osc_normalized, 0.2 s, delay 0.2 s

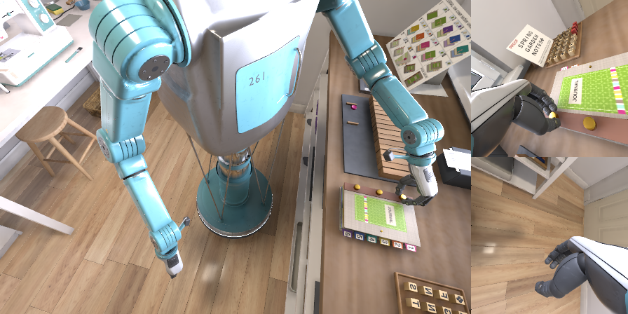R 145 -444 619, -51 -21 -84, 86 -24 -46, 40, tips 15 19 125, 21 74 125, 4 75 126. L 550 238 811, 0 0 -100, -97 23 1, 14, tips 15 -33 124, 24 -61 125, 7 -63 126. Base. Camera 396 -347 1464, -41 37 -84, 67 74 0

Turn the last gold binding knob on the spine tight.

[0.000, 0.000, 0.000, 0.000, 0.000, 0.000, 0.16, 0.000, 0.000, 0.000, 0.000, 0.000, 0.000, 0.000, 0.000, 0.000, 0.000, -0.002, 0.000, 0.003, -0.010, 0.579, 0.67, -0.001, 0.006, 0.001, 0.000, 0.000, 0.000, 0.000, 0.000, 0.000, 0.000, 0.000, 0.000]
